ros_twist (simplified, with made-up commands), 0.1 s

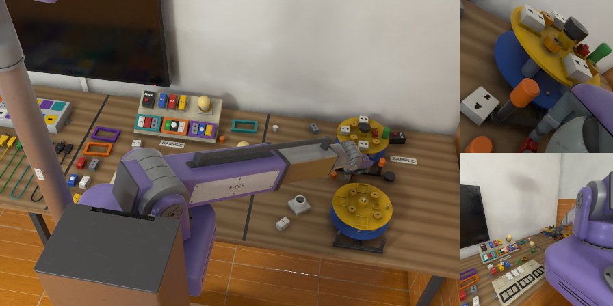R 573 -489 22, 0 0 -100, 88 -47 0, 0, tips 15 35 121, 16 62 122, 6 35 83, -8 30 75, -17 31 67. Base. Camera -623 -305 1312, 68 13 -72, 19 -98 0

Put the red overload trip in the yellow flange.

twist: {linear: {x: 0.000, y: 0.000, z: 0.000}, angular: {x: 0.00, y: 0.00, z: 0.00}}
gripper: {position: 0.000}
thumb: {thumb_x: 0.000, thumb_y: 0.000, thumb_z: 0.000}
index: {index_x: 0.000, index_y: 0.000, index_z: 0.000}
middle: {middle_x: 0.005, middle_y: -0.001, middle_z: -0.013}
ring: {ring_x: 0.001, ring_y: -0.004, ring_z: -0.011}
little: {little_x: 0.003, little_y: 0.001, little_z: -0.013}
cmd_vel: {linear: {x: 0.000, y: 0.000}, angular: {z: 0.00}}
